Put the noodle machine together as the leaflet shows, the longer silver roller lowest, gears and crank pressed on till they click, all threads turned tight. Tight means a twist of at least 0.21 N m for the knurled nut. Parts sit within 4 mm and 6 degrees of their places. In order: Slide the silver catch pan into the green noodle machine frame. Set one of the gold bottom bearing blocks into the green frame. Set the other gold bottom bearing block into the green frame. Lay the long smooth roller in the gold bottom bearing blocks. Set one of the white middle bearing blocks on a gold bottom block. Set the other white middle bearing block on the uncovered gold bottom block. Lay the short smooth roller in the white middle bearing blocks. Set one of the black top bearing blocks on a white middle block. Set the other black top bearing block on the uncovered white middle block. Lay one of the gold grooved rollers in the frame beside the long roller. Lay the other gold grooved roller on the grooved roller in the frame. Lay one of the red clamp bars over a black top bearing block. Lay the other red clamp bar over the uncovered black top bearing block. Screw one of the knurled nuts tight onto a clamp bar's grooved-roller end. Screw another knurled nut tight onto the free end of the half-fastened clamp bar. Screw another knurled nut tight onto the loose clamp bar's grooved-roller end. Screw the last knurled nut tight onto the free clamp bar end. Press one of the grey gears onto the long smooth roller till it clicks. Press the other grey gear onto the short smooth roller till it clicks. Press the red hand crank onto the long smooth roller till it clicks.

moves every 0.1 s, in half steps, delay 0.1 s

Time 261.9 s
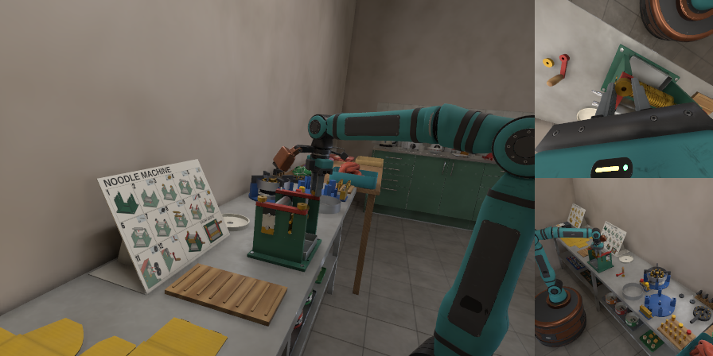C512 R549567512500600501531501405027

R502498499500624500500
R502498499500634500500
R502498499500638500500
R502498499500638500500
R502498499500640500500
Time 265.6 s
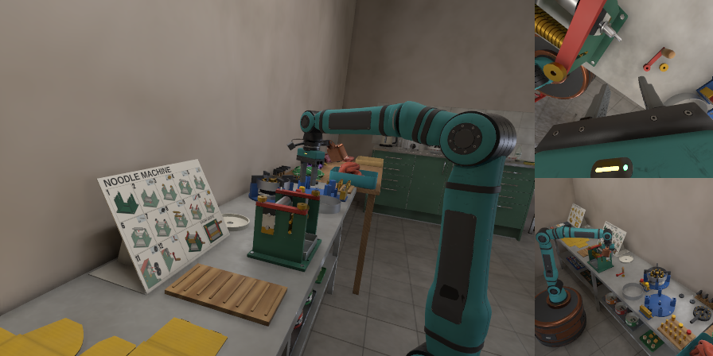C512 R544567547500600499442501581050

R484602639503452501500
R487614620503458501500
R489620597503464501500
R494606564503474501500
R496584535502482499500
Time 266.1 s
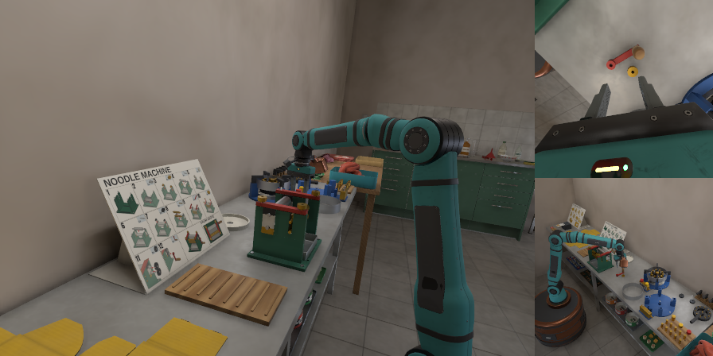C512 R541589573500600499419500559050

R500554513
R500532504
R500514500
hold
R501500497
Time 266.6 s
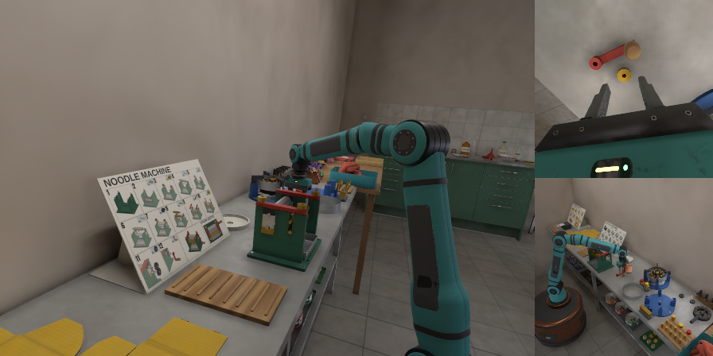C512 R541599576500600500416500555050

hold
hold
R502514499
R502532499
R502548499
R501554497
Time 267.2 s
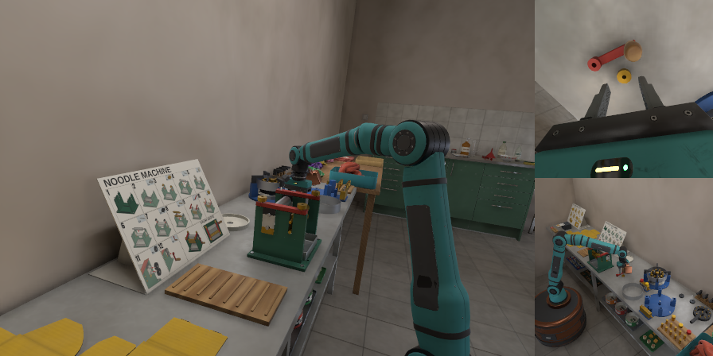C512 R541603576500600500416500555050

R501548497
R501540497
R501524497501500502500
hold
R501500497
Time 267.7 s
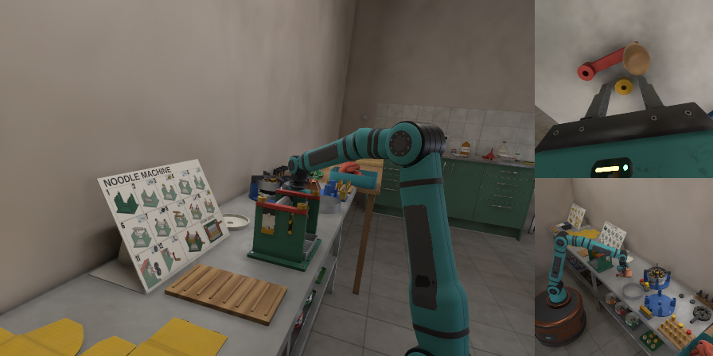C512 R541612576500600500416500555050

R501496497500500500460
R501496497500500500460
R501498497500500500464
hold
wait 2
R502476495500490500500
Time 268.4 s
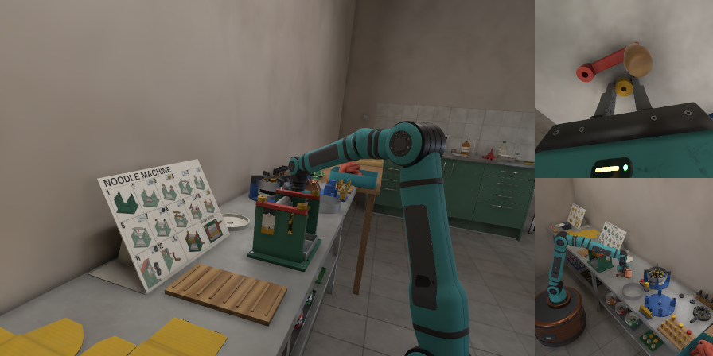C512 R541612576500600500416500555029

R505452487500476500500
R512420468500440500500
R519402450500406500500
R520400438500378500500
R518406433501364502500
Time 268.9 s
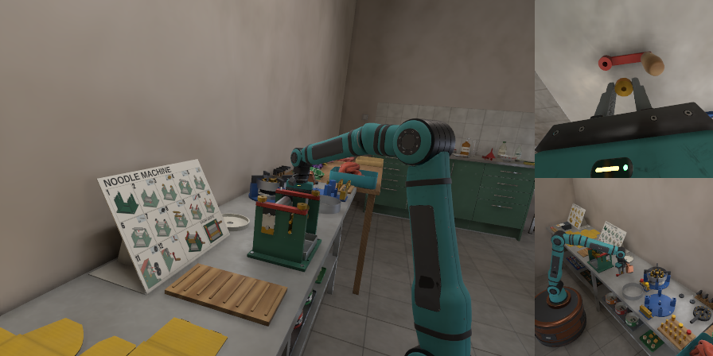C512 R543598570500600500401500512029

R511416433501358502500
R507424433500356500500
R501428436500356500500
R498430437500356500500
R495432441498356501500
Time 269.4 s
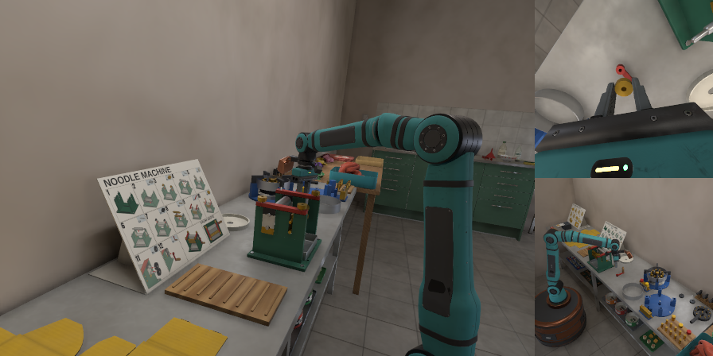C512 R544582557500600501439501421029

R491434441498356501500
R485436443498356501500
R482436442500356500500
R479436444500356500500
R476436443500356500500
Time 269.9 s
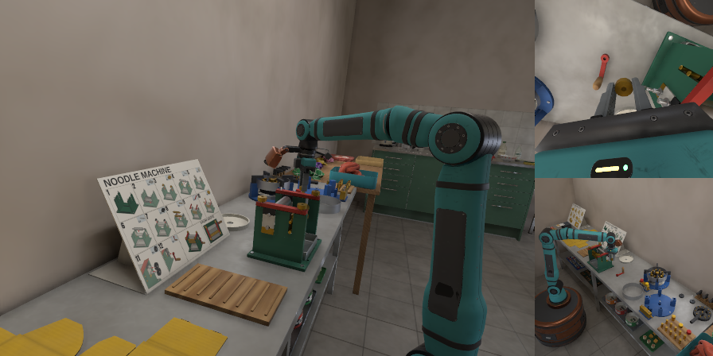C512 R541569545500600501537501407029

R472436443498356501500
R465436441497356499500
R456436441499356498500
R446436439500356500500
R432440438500358500500
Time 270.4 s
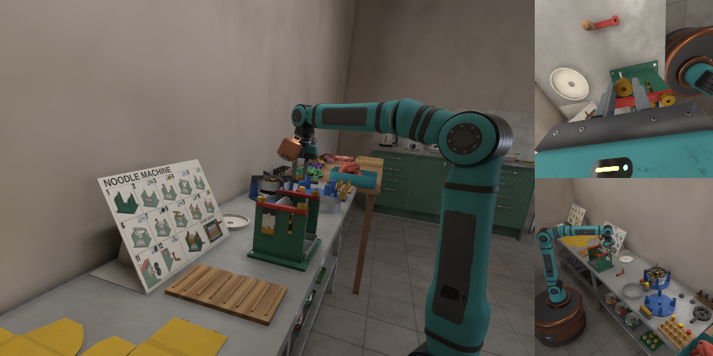C512 R533557533500600500599500484029

R422448439500366500500
R427474450500392500500
R440498464500424500500
R464512479500456500500
R482514489
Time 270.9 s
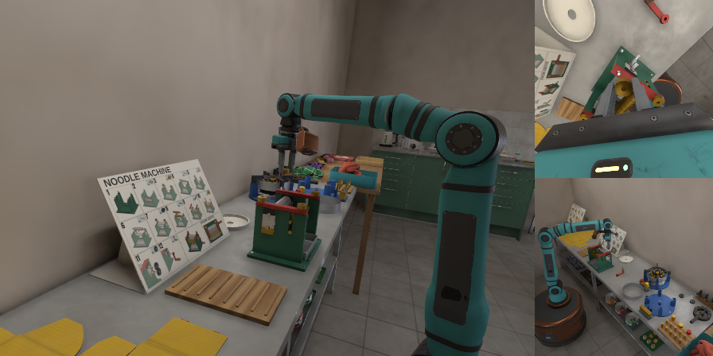C512 R520552524500600500585500553029

R495510494
hold
hold
hold
hold
R501516497
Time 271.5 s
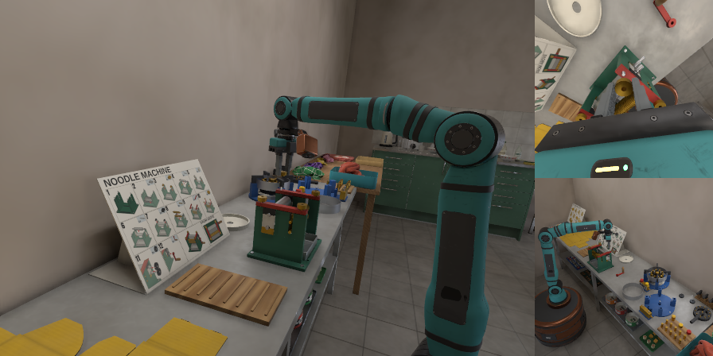C512 R519554524500600500583500556029

R500534500
R500546500
R500544500
R501536497
R501526497
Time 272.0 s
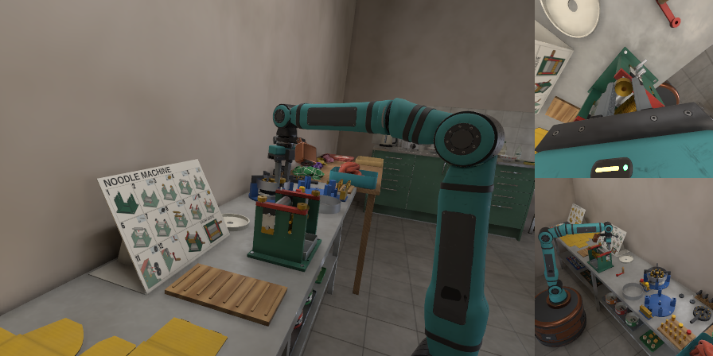C512 R519562524500600500583500556029

R503520497
R501516497
R501510497
hold
hold
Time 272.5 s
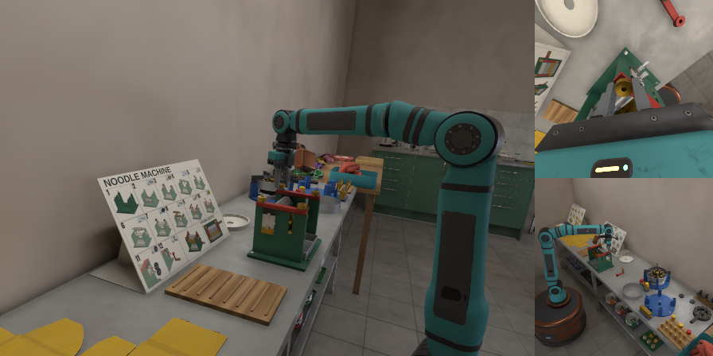C512 R519566524500600500583500556029

R501500497500546500500
R502500499500592500500
R502500499500628500500
R501500497500642500500
R501500497500646500500
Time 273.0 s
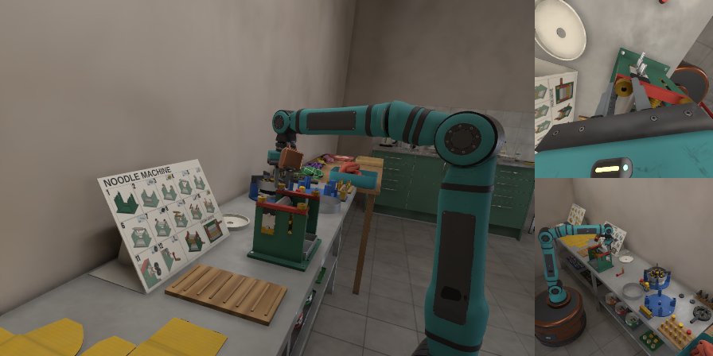C512 R519566524500600500600500500028

R501500497500646500500
R501500497500646500500
R501500497500646500500
R501500497500648500500
R501500497500648500500
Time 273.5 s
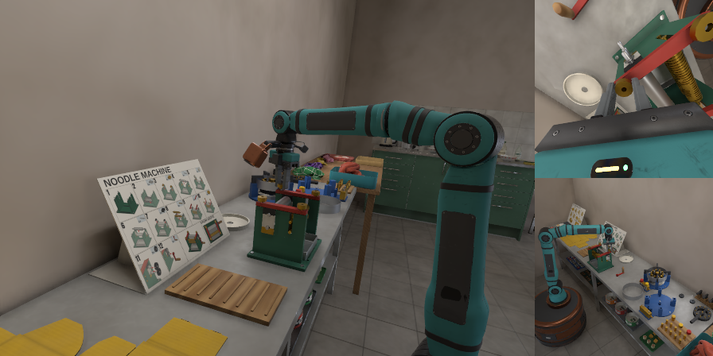C512 R519566524500600499550499413028

R501500497500648500500
R499500498500646500500
R499500498500646500500
R499500498500646500500
R502498499502648499500
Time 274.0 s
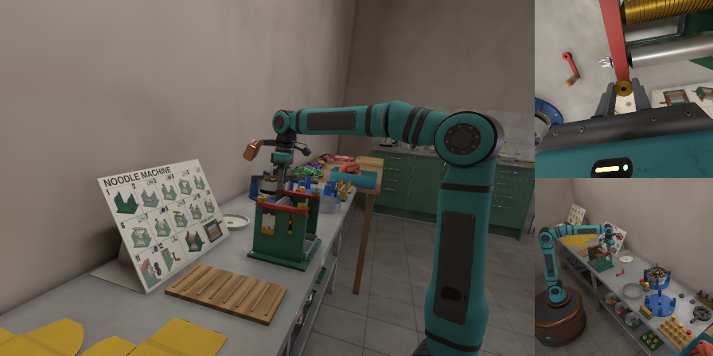C512 R519566524500600499450499413027

R502498499502648499500
R501498497502646499500
R501498497500646500500
R501498497499646498500
R501498497499646498500
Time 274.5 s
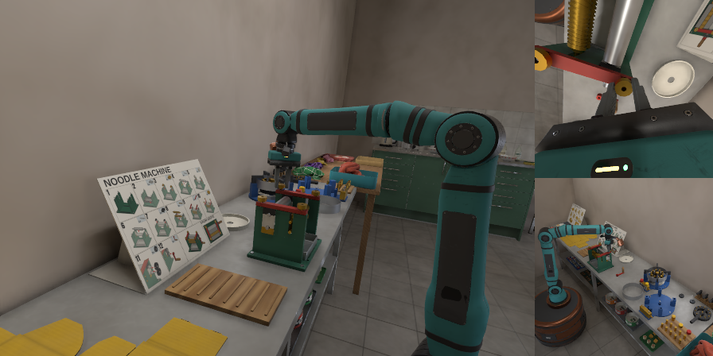C512 R519566524499600500400499501027

R501498497499644498500
R501498497499644498500
R501498497499646498500
R501500497499646498500
R501500497497646499500
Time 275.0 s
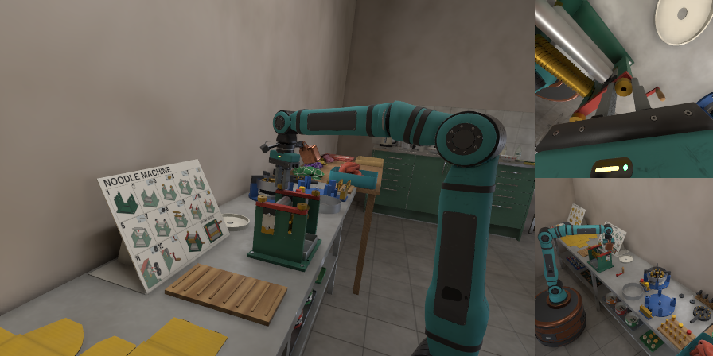C512 R519566524499600501450499587027

R499500498498646501500
R499500498498646501500
R500500500498640501500
R500498500498606501500
R500500500498568501510
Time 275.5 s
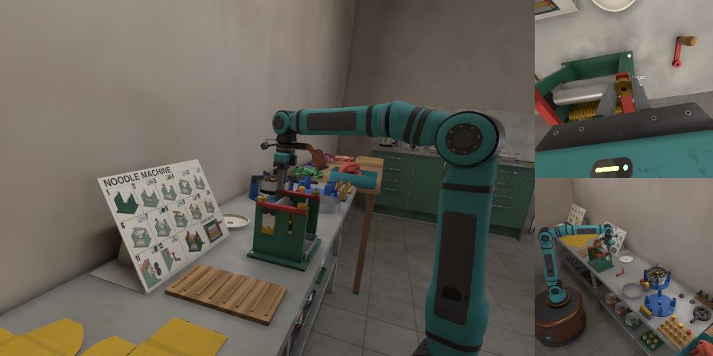C512 R519566524500600501545499589027

R500500500498532501500
hold
R503496497500504500500
hold
hold
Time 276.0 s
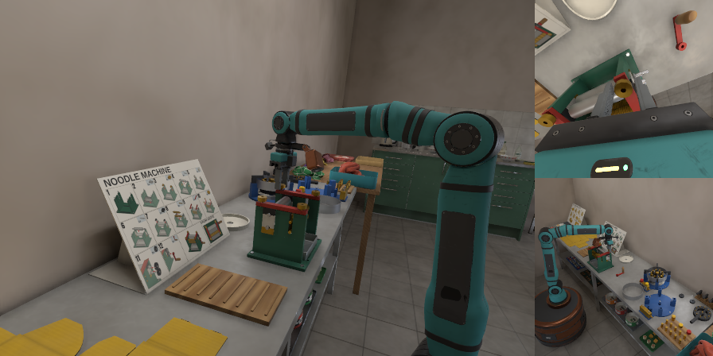C512 R519566524500600500558500582037

hold
R501496497500454500500
R501494497500408500500
R501494497500370500500
R501494497500358500500
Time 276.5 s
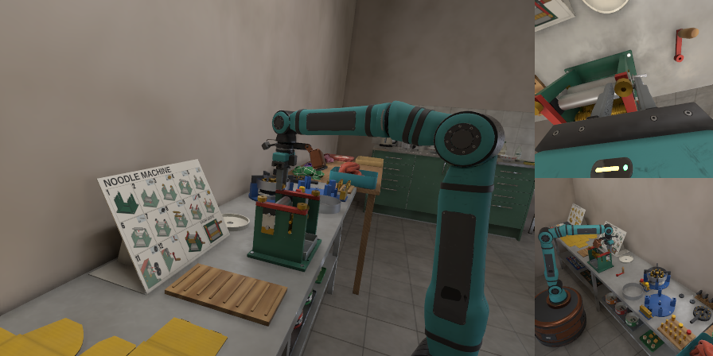C512 R519566524500600500522500598037

R501496497500356500500
R501496497501356502500
R501498497501354502500
R501496497501354502500
R501498497502354499500
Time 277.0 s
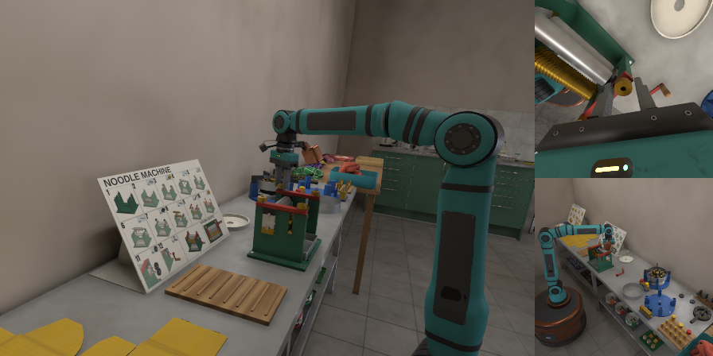C512 R519566524500600500427500568037

R501496497502356499500
R501498497501356502500
R501496497501356502500
R503498497501354502500
R503496497501354502500
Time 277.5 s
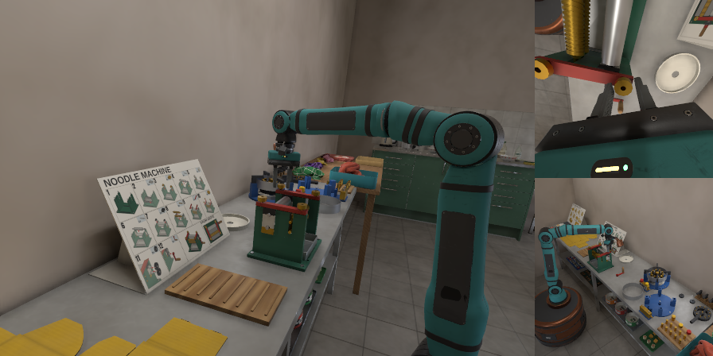C512 R519566524500600500404500471037

R503498497500354500500
R501498497500356500500
R501498497500356500500
R501496497500356500500
R501496497498354501500
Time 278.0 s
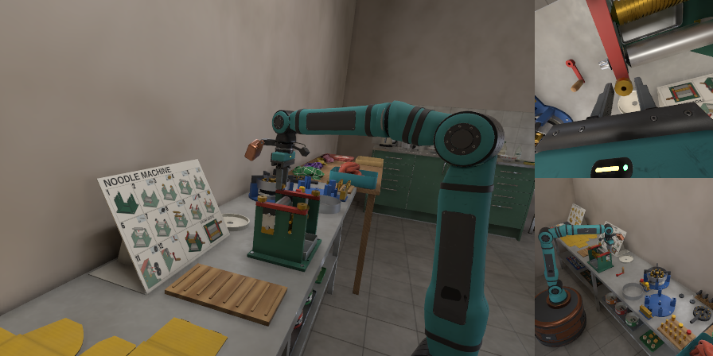C512 R519566524500600500477500403037

R502496499498354501500
R502498499498354501500
R502498499501356502500
R501498497500356500500
R501498497500356500500
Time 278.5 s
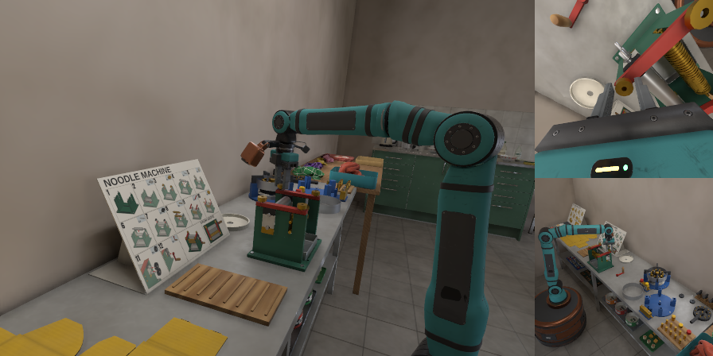C512 R519566524500600500572500431037

R501498497500354500500
R501498497500354500500
R501496497500356500500
R501496497500382500500
R501496497499420498483
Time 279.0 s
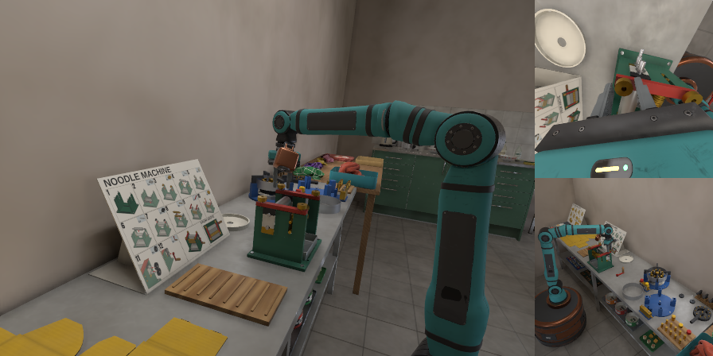C512 R519566524500600500597500525037

R501498497499458498500
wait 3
R501498497500500500492
hold
hold
R501498497500546500500
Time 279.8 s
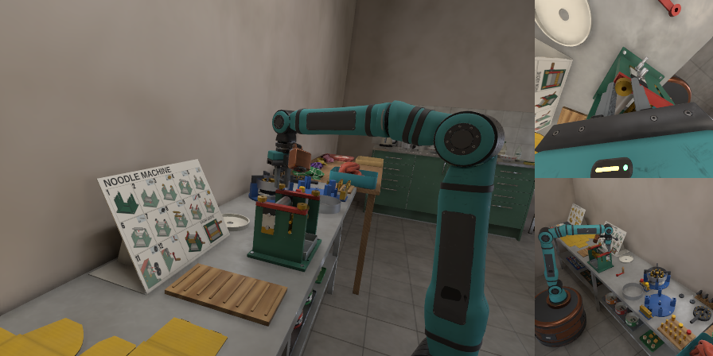C512 R519565524500600500591500542027

R501498497500594500500
R501498497500630500500
R501498497500640500500
R501498497500644500500
R501498497500644500500
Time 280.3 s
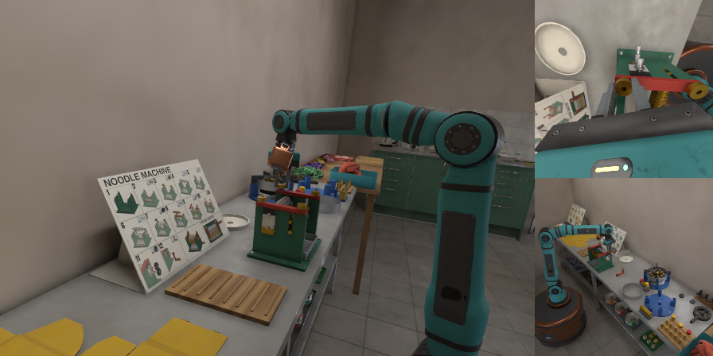C512 R519566524500600500596500473027

R501498497500646500500
R501498497500646500500
R501498497500646500500
R501498497500644500500
R499498498500644500500
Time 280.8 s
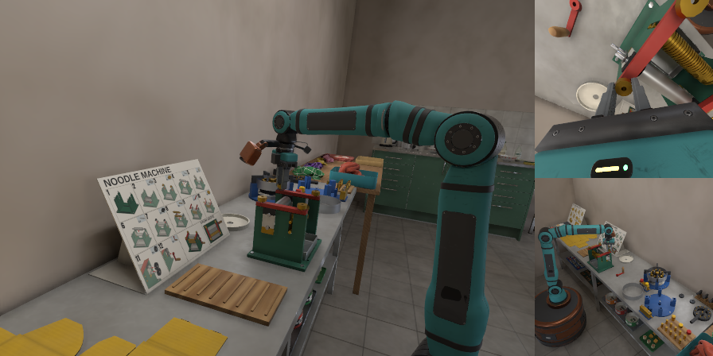C512 R519566524500600500525500403027

R499498498500646500500
R499498498500646500500
R499498498500646500500
R499498498500644500500
R499498498500644500500
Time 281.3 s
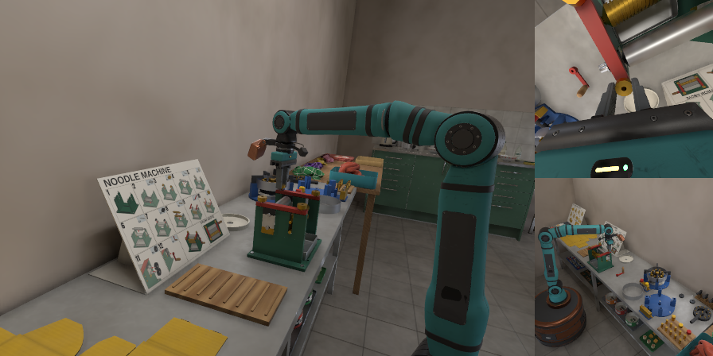C512 R519566524500600500429500430027

R500498500500646500500
R500498500500646500500
R500498500500646500500
R500498500500644500500
R502498499500644500500
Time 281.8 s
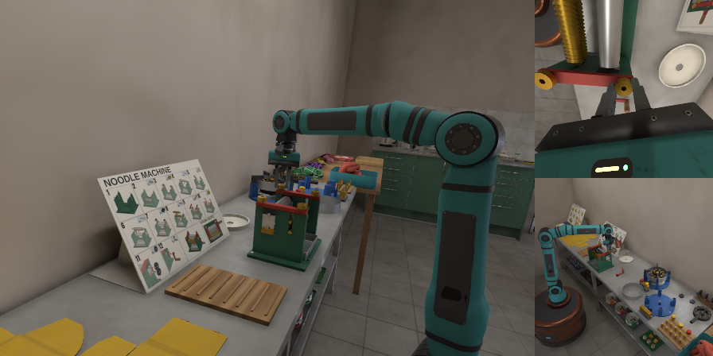C512 R519566524500600500403500526027

R502498499500646500500
R502498499500646500500
R502498499500646500500
R502498499500646500500
R502498499500646500500
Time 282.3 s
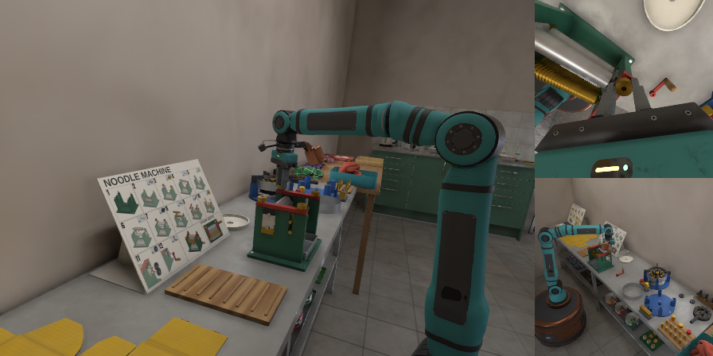C512 R519566524500600500474500597027

R502498499500644500500
R502498499500618500500
R502498499500580500510
R501498497500542500500
hold
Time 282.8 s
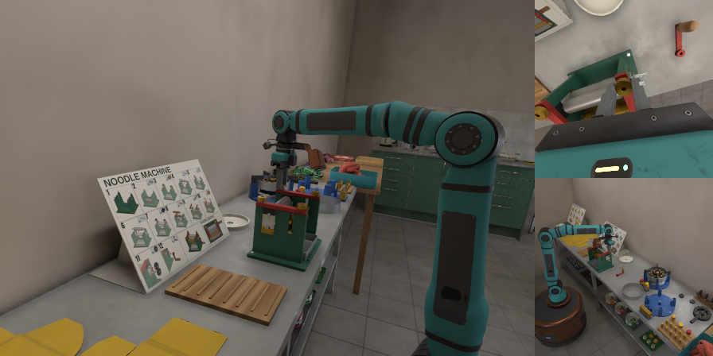C512 R519566524500600500555500584037

R501498497
hold
hold
R501498497500454500500
R501496497500408500500
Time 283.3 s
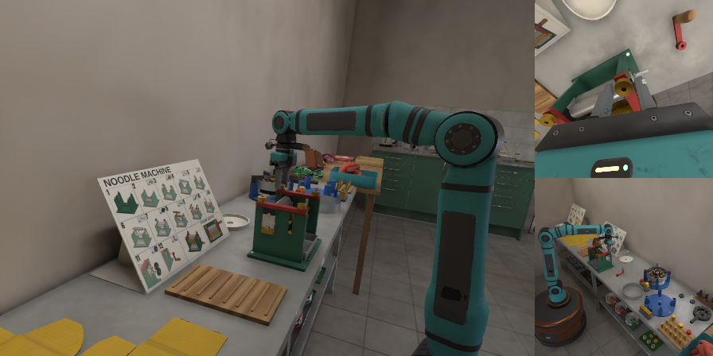C512 R519566524500600500554500584037

R501496497500370500500
R501496497500358500500
R501498497500356500500
R501498497501356502500
R501498497501354502500
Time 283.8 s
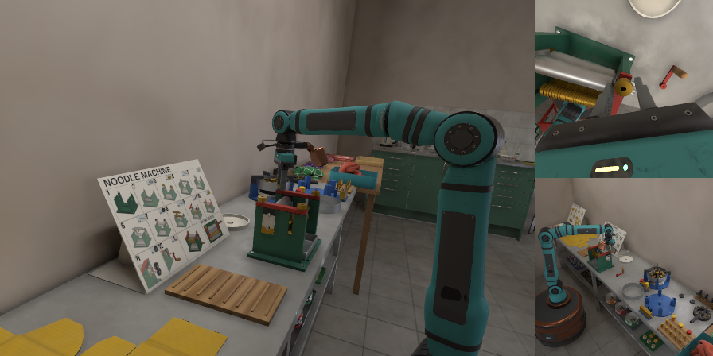C512 R519566524500600500461500592037

R503498497501354502500
R503498497502354499500
R501498497503356501500
R501496497501356502500
R501496497501356502500
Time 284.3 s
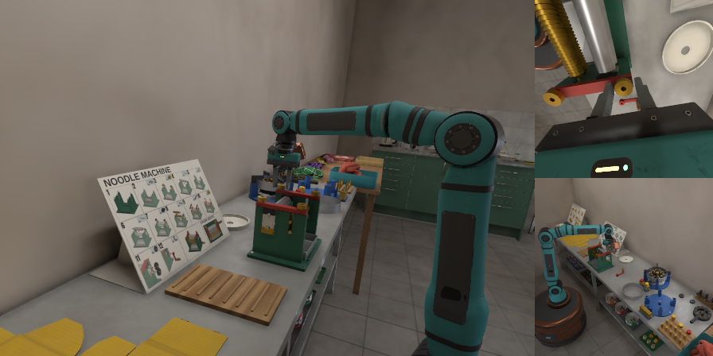C512 R519566524500600500401500513037

R501496497500354500500
R501498497500354500500
R501498497501354502500
R502498499501356502500
R504496498501356502500
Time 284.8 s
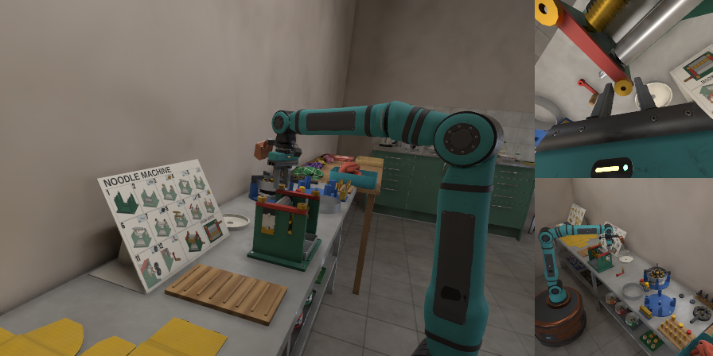C512 R519566524500600500439500421037

R503496497500356500500
R501498497500354500500
R501498497500354500500
R501498497498354501500
R501496497498356501500
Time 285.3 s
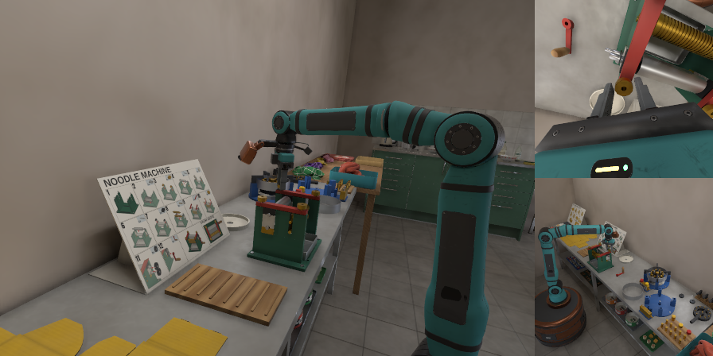C512 R519566524500600500538500407037

R502496499500356500500
R502498499500356500500
R501498497500354500500
R501498497500354500500
R501498497500356500500
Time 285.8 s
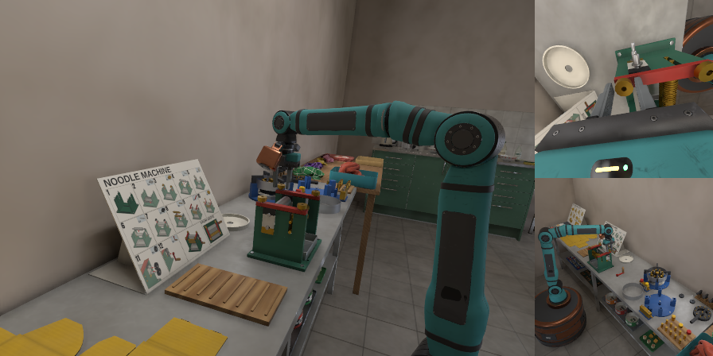C512 R519566524500600500599500486037

R501496497500382500500
R501496497500420500483
R501496497500458500500
R501498497
hold
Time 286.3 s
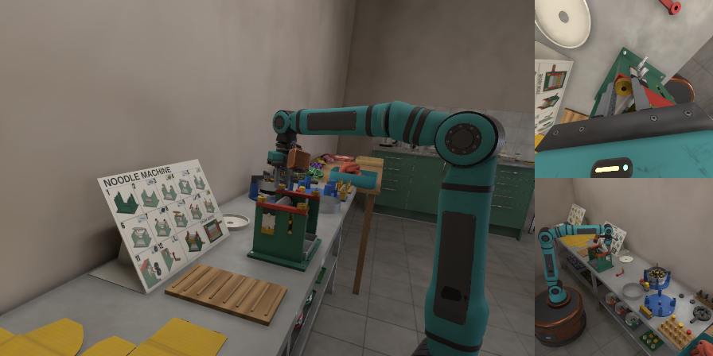C512 R519566524500600500591500541027

R501498497502500499492
hold
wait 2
R501498497499546498500
R501498497499592498500
R501498497499628498500
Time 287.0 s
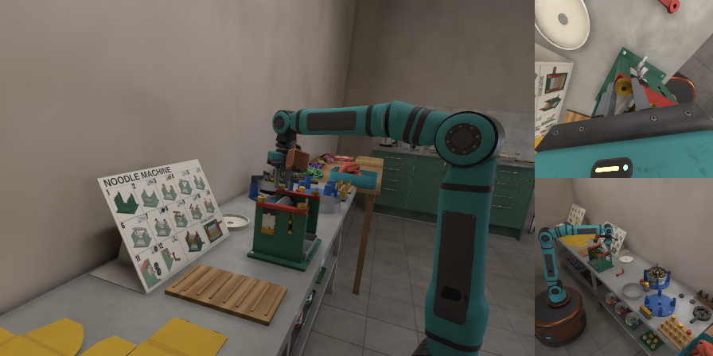C512 R519566524500600500598500522027

R501498497500640500500
R501498497500644500500
R501498497500646500500
R501498497500646500500
R501498497500644500500
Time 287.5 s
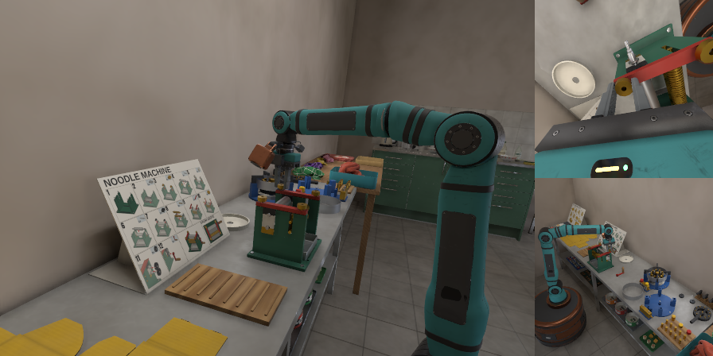C512 R519566524500600500570500428027

R501498497500644500500
R501498497500644500500
R501498497500646500500
R499498498500646500500
R499498498500646500500
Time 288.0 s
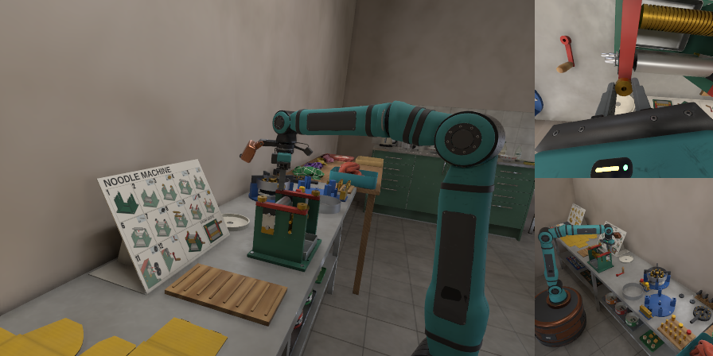C512 R519566524500600500473500404027

R499498498500646500500
R499498498500644500500
R499498498500644500500
R500498500500644500500
R500498500500646500500
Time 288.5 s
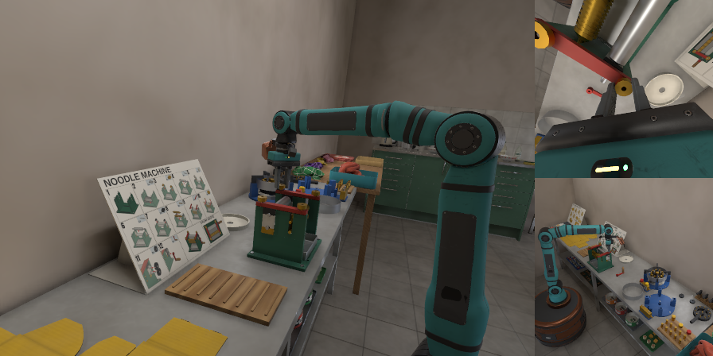C512 R519566524500600500403500474027

R500498500500646500500
R502498499500646500500
R502498499500644500500
R502498499500644500500
R502498499500646500500
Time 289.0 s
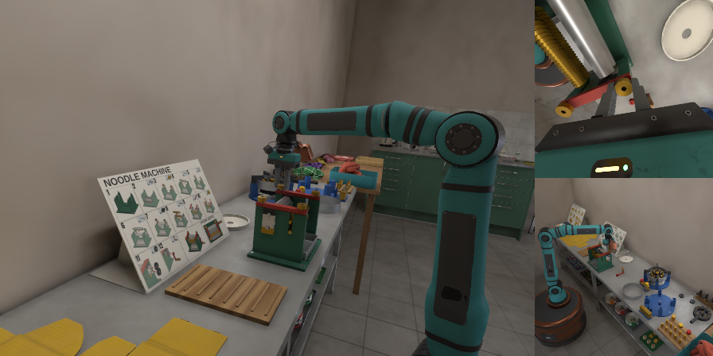C512 R519566524500600500429500570027

R502498499500646500500
R502498499500646500500
R502498499500644500500
R502498499500644500500
R502498499500618500500
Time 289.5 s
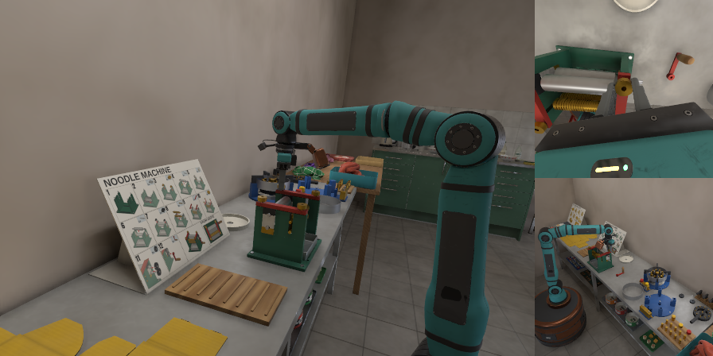C512 R519566524500600500525500597027

R502498499500580500510
R501498497500542500500
hold
R501498497
hold
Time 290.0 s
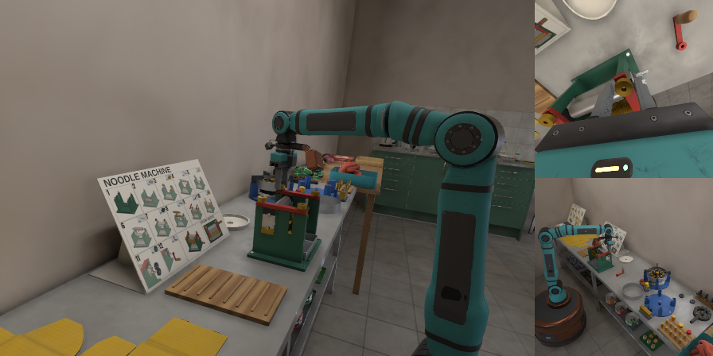C512 R519566524500600500558500581037

hold
R501498497500454500500
R501496497500408500500
R501496497500370500500
R501496497500358500500
R501498497500356500500
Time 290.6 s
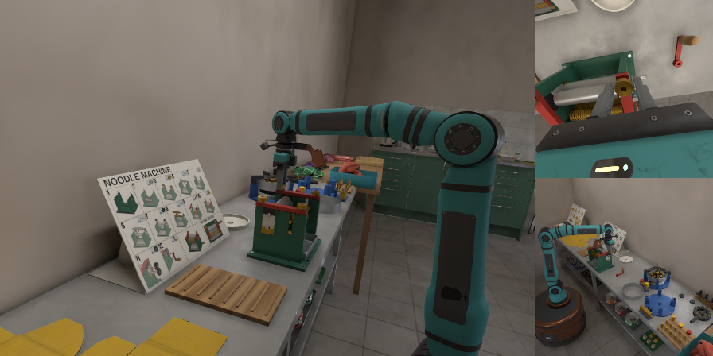C512 R519566524500600500512500599037

R501498497501356502500
R501498497501354502500
R501498497501354502500
R501498497503354501500
R501498497503356501500
